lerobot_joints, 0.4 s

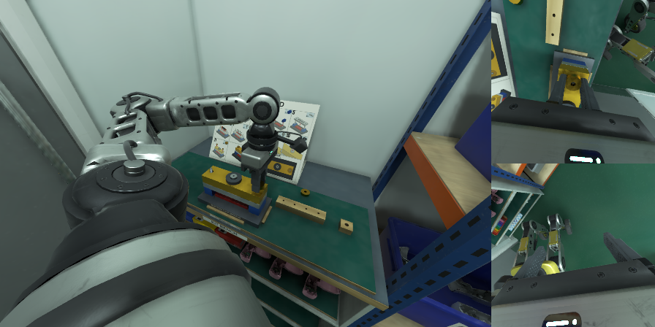R joints 150 89 -106 143 -52 114 -118, 200 -299 1053, 0 0 -100, 0 -100 0, 110. L joints 74 89 -64 132 97 -98 -18, 293 338 948, 0 0 -100, -88 -48 0, 27. Torso joints 361. Base. Head 58 35. Camera 86 74 1251, 43 69 -58, 85 -53 0
{"right_j1.pos": 150.3, "right_j2.pos": 89.4, "right_j3.pos": -105.9, "right_j4.pos": 143.1, "right_j5.pos": -51.6, "right_j6.pos": 114.3, "right_j7.pos": -117.8, "right_grip.pos": 100, "left_j1.pos": 73.8, "left_j2.pos": 89.3, "left_j3.pos": -63.9, "left_j4.pos": 132.4, "left_j5.pos": 96.8, "left_j6.pos": -97.7, "left_j7.pos": -18.0, "left_grip.pos": 25, "t1.pos": 361.1, "forward.pos": 0.0, "left.pos": 0.0, "turn_left.pos": 0.0, "pan.pos": 58.1, "tilt.pos": 35.3}

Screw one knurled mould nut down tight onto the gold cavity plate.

{"right_j1.pos": 150.3, "right_j2.pos": 89.3, "right_j3.pos": -105.9, "right_j4.pos": 143.1, "right_j5.pos": -51.6, "right_j6.pos": 114.3, "right_j7.pos": -117.7, "right_grip.pos": 100, "left_j1.pos": 71.7, "left_j2.pos": 89.3, "left_j3.pos": -61.8, "left_j4.pos": 132.3, "left_j5.pos": 96.5, "left_j6.pos": -97.7, "left_j7.pos": -73.1, "left_grip.pos": 0, "t1.pos": 361.1, "forward.pos": 0.0, "left.pos": 0.0, "turn_left.pos": 0.0, "pan.pos": 57.9, "tilt.pos": 35.3}
